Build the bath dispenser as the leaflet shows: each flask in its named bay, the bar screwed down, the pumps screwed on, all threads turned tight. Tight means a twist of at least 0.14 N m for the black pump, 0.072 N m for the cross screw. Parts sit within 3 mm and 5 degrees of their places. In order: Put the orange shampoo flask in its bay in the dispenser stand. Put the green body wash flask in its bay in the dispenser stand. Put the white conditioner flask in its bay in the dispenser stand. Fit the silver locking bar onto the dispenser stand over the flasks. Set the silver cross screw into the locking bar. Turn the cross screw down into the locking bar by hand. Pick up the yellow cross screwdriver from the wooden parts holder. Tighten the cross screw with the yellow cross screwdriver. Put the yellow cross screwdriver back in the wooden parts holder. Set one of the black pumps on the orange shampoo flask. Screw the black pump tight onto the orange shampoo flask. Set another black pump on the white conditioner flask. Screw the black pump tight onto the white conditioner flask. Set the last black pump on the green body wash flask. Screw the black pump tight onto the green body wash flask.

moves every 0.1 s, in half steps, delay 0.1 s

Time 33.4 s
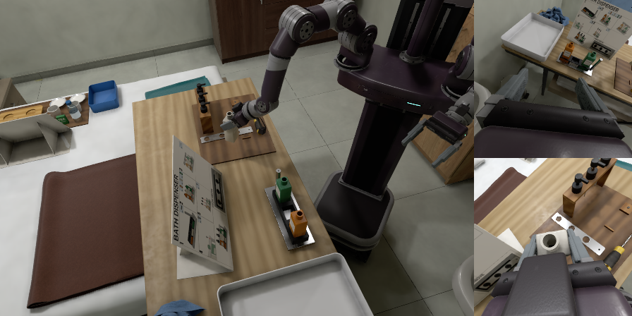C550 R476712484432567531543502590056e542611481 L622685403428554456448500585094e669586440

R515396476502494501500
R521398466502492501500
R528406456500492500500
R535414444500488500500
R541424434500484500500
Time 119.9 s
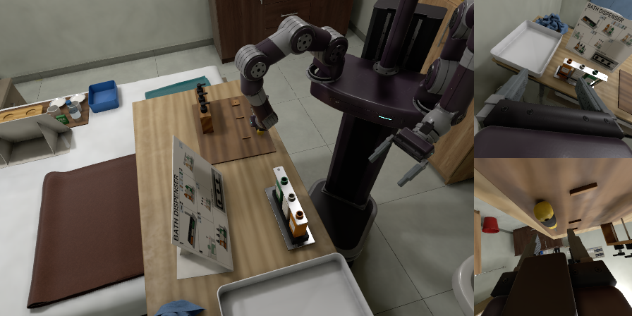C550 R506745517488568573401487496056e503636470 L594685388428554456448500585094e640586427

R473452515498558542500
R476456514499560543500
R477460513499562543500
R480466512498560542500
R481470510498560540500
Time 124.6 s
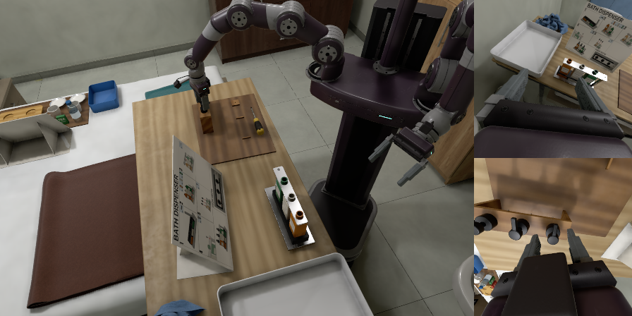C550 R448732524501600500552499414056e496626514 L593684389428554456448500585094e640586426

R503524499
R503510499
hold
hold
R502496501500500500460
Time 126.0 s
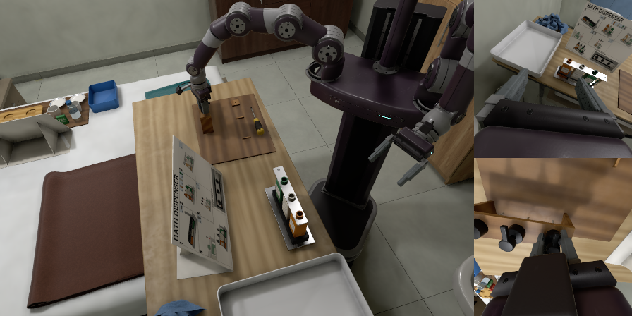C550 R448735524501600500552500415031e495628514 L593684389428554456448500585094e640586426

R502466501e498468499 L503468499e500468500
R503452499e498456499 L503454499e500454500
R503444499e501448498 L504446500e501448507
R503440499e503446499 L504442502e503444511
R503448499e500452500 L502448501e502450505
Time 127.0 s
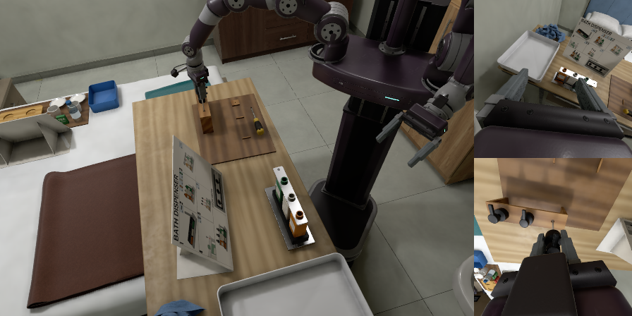C550 R448712524501600500552500414031e495605514 L593661389428554456448500585094e641562427

hold
hold
hold
hold
hold
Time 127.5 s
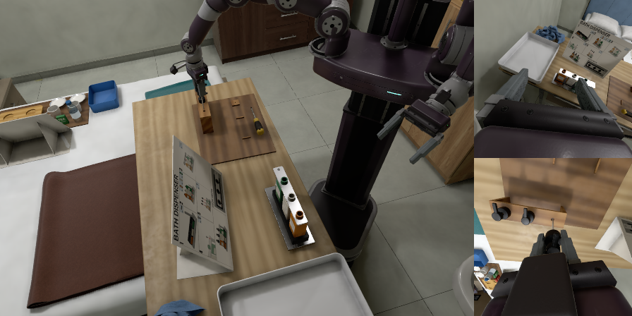C550 R448711524501600500552500414031e495603514 L593660389428554456448500585094e640561426

R501492489500490500500
R503488474499474502500
R503488449499448502500
R505490425497424501500
R506492410496410503500
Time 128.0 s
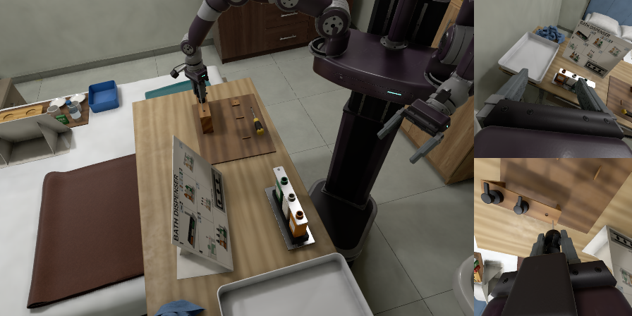C550 R448709514500600499579500439031e495601508 L593660389428554456448500585094e640561426

R509492409496404503500
R513492409496400503500
R515492410496400503500
R519492412496400503500
R520492413495400504500
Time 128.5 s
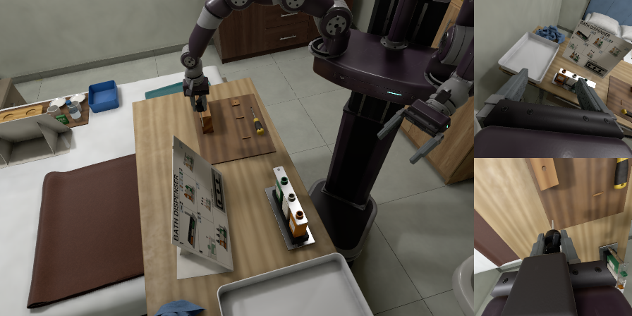C550 R450707490499600496597502526031e497597495 L593660389428554456448500585094e640561426

R520492413495400504500
R519490412495400504500
R522490414495400504500
R529490418496400507500
R536490422498400508500
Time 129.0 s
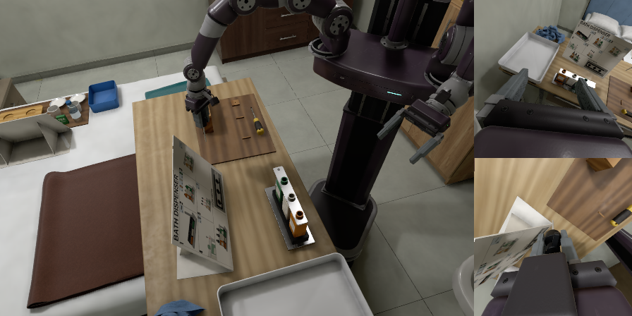C550 R456706466499600492537507593031e500595482 L593660389428554456448500585094e640561426

R538490423499400506500
R535492419499398506500
R532494417498400508500
R533496415495400509500
R537496415495402509500
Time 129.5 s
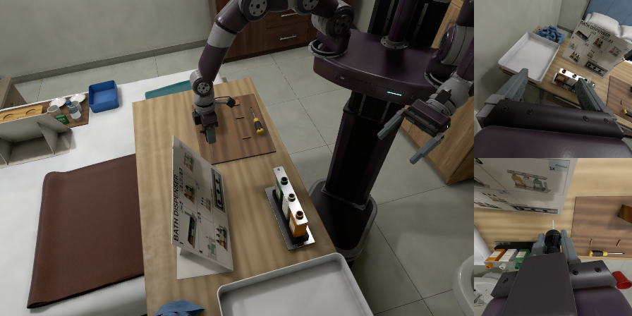C550 R465705442500600490439508579031e505594469 L593660388428554456448500585094e640561426

R542496418497402510500
R548492421497402510500
R555492421496400507500
R558492423496400507500
R564492425497400510500
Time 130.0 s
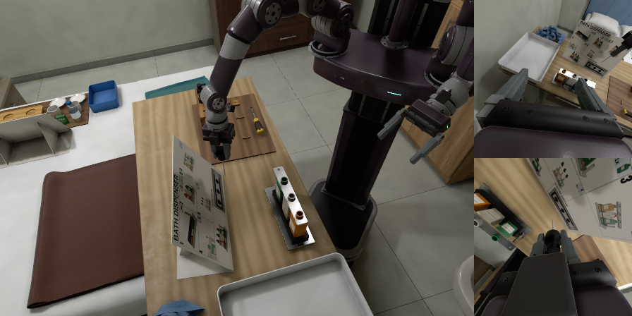C550 R477704422502599488400503508031e513595457 L593660388428554456448500585094e640561426

R569492428495400509500
R571492432495402509500
R576490432494402511500
R580490437494400511500
R583492440495402509500
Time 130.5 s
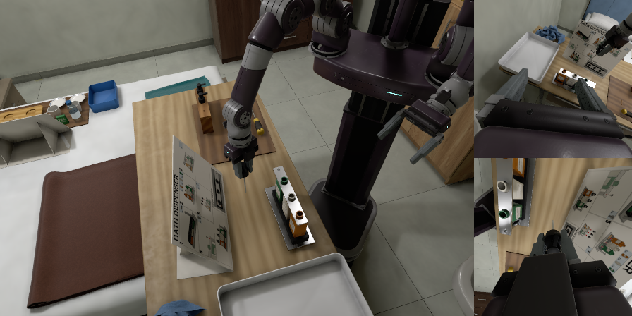C550 R499702402504599487441492419031e525593447 L593660388428554456448500585094e640561426

R588490443493400508500
R591490450492400510500
R596488457492402507500
R600486463493402505500
R592486470493410505500
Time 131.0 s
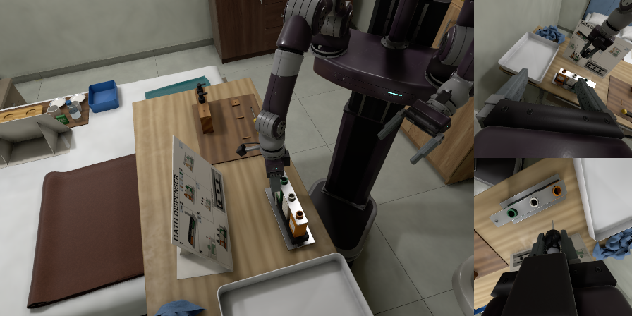C550 R522699390508599486521485403031e539591440 L594660388428554456448500585094e640561426

R579492477493424505500
R552502485494450503500
R523510496497478501500
R506508501
R499502502500498500500
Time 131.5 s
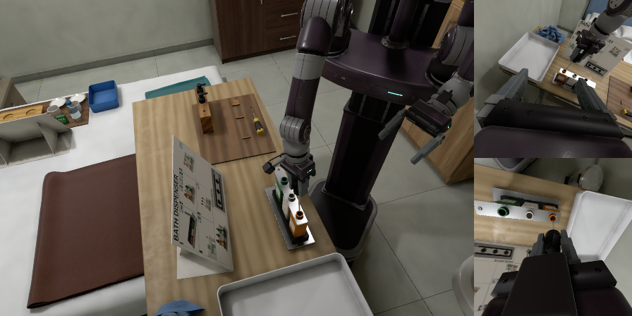C550 R534700386511598486557483420031e545592437 L594660388428554456448500585094e640561426

hold
hold
hold
hold
R500498504
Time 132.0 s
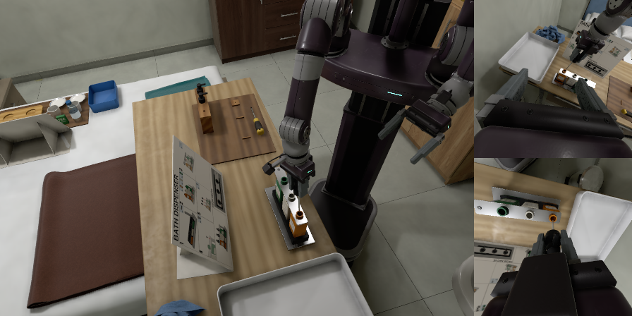C550 R534700386510599486557483420031e545592437 L594660388428554456448500585094e640561426

hold
R500498504
hold
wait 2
R500506500
R501518498
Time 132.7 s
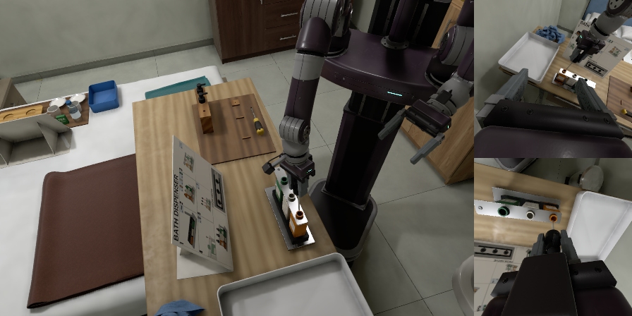C550 R534701386510599487557483420031e545592437 L594660388428554456448500585094e640561426

R504534497
R506552494
R508564490
R508570490497500501500
R508566493
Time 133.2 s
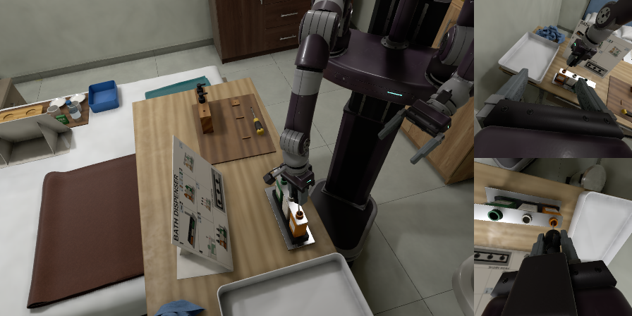C550 R535713384511599487557483420031e544604432 L594660388428554456448500585094e640561426

R507556495
R505536496
R503520499
hold
hold
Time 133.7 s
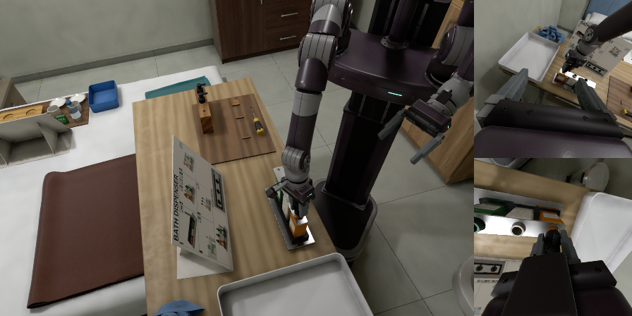C550 R536725382510598486557483420031e544613430 L594660388428554456448500585094e640561426

hold
R500500500
R500504500
R502504501
R502502501
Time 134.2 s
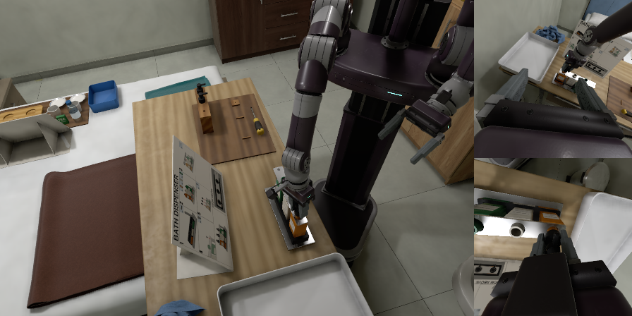C550 R536726382510598486557482420031e544614430 L594660388428554456448500585094e640561426

R502502501
R503500499
hold
R502498501
R502500501504500502500
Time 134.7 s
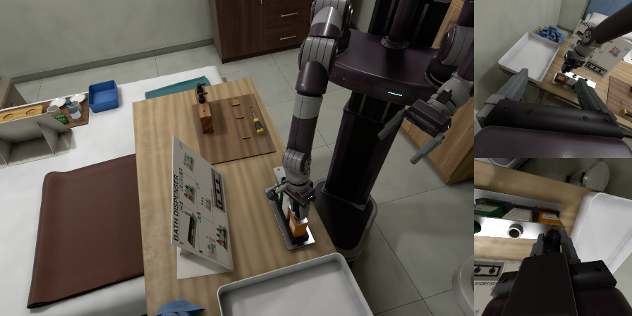C550 R536726382510598486557483420031e545614430 L594660388428554456448500585094e640561426

R502502501506500506500
R502502501508500507500
R501502503510500508500
R501500503511500508500
R499500502511500508500
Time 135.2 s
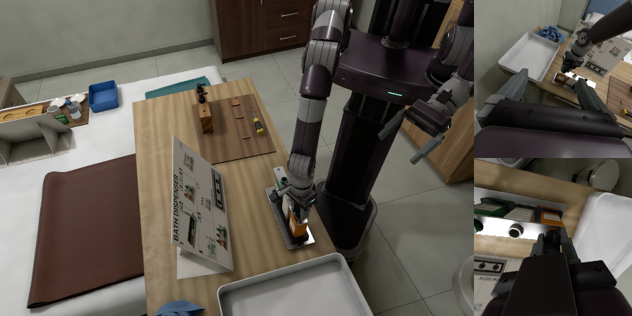C550 R536727382505600494558493419031e547616428 L594660388428554456448500585094e640561426

R499502502510500508500
R499502502508500507500
hold
R501502503
hold
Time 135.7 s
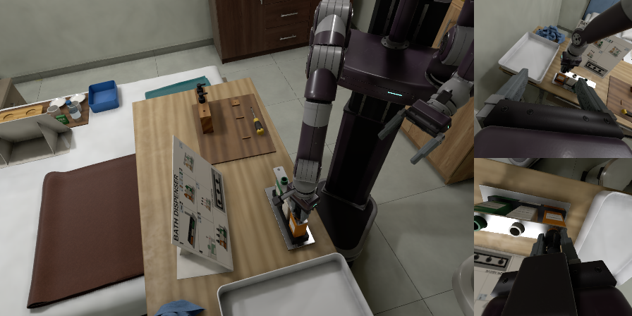C550 R536727382500600500558500419031e549618426 L594660388428554456448500585094e640561426

hold
hold
R501502503500532500500
R501502503500566500500
R501502503500588500500
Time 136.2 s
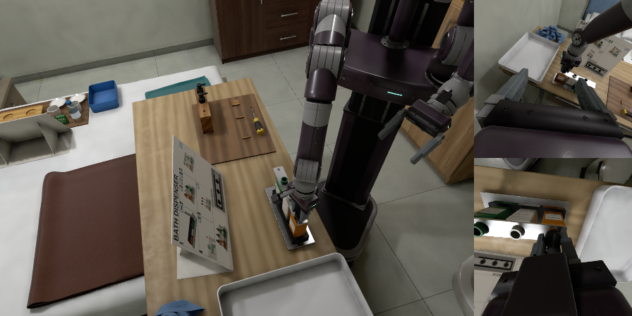C550 R536727382500600500538500408031e549618426 L594660388428554456448500585094e640561426

R501502503500602500500
R501502503500608500500
R501502503500608500500
R501502503499610497500
R501502503499610497500
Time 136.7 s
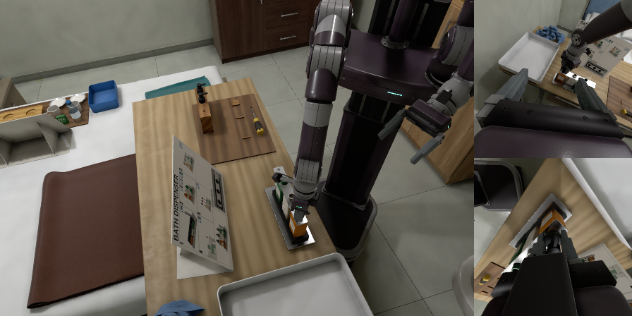C550 R536728382500600500437500422031e549618426 L594660388428554456448500585094e640561426

R501502503500610500500
R501502503500610500500
R501500503498610499500
R501500503499610497500
R501500503499610497500
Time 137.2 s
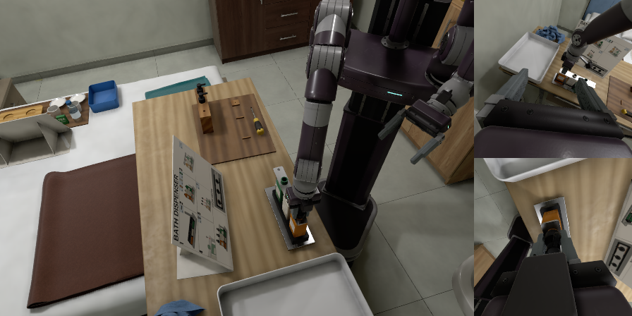C550 R536728382500600500400500502031e549618426 L594660388428554456448500585094e640561426

R501500503498610499500
R501500503498610499500
R502500501498608499500
R502500501498606499500
R500500500498610499500
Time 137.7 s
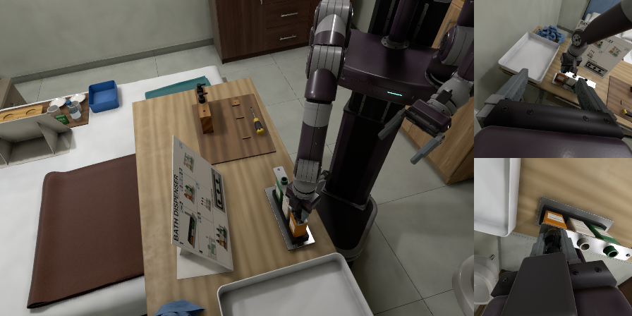C550 R536728382500600500457500590031e549618426 L594660388428554456448500585094e640561426

R499500502498608499500
R499500502496610498500
R499500502498608499500
R500500500498608499500
R500500500497610501500
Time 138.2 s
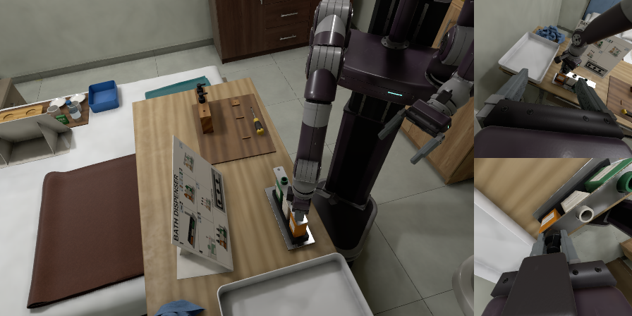C550 R536728382501600500554500584031e549619426 L594660388428554456448500585094e640561426

R499500502497608501500
R499500502497608501500
R499500502499606502500
R499500502499594502500
R499500502499576502500
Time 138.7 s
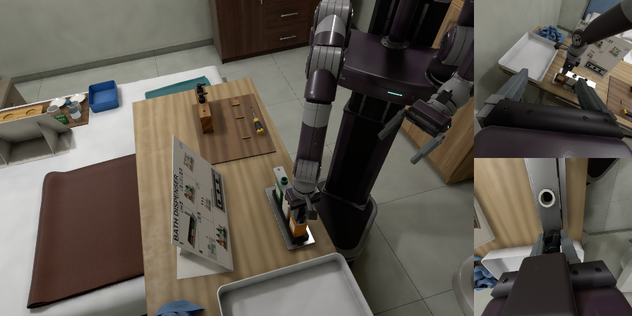C550 R536728382500600500600500507031e549619426 L594660388428554456448500585094e640561426

R499498502499546502500
hold
R499498502499502502500
hold
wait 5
R497500501500500500540
